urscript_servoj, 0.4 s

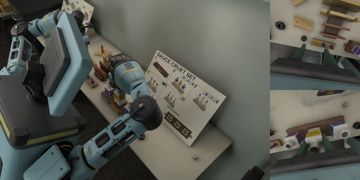R joints 144 14 -99 94 -67 85 -101, 468 -7 117, -1 0 -100, -1 -100 0, 46. L joints 150 62 -100 103 107 -104 41, 473 359 170, 0 0 -100, 0 -100 0, 62. Torso joints 361. Base. Camera 82 -590 897, 44 52 -73, 77 -63 1
servoj([2.5066, 0.2413, -1.7253, 1.6467, -1.1757, 1.4904, -1.7687]) # right
rq_move(149) # right
servoj([2.6233, 1.0867, -1.7370, 1.7917, 1.8737, -1.8079, 0.7204]) # left
rq_move(112) # left
set_torso([0.361])
set_base([0.000, 0.000, 0.0000])

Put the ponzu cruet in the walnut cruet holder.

servoj([2.4612, 0.2403, -1.7491, 1.6735, -1.2233, 1.4502, -1.7635]) # right
rq_move(179) # right
servoj([2.6236, 1.0872, -1.7368, 1.7925, 1.8738, -1.8080, 0.7208]) # left
set_base([0.000, 0.000, 0.0001])
